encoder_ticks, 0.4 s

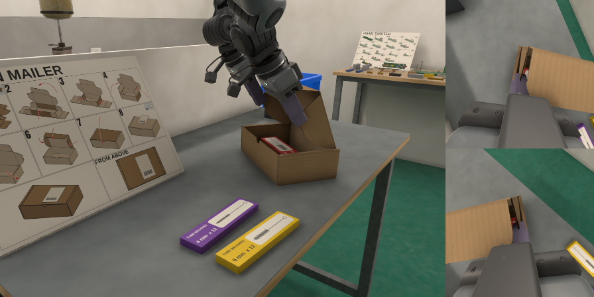R joints 50 35 -99 94 -18 -49 104, 475 -104 899, 52 12 -84, 20 -98 -1, 2. L joints 53 24 -104 94 -48 -66 160, 424 99 898, 52 13 -85, 26 -96 1, 2. Torso joints 621. Base. Camera 263 -841 1099, 6 94 -34, 100 -6 1
2616,2441,917,3118,1843,1489,3230,2,2656,2318,859,3119,1507,1293,3869,2,621,0,0,2048

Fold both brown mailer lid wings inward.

2617,2415,730,3077,2234,1494,3066,0,2679,2262,674,3084,1776,1180,3784,0,621,0,0,2048
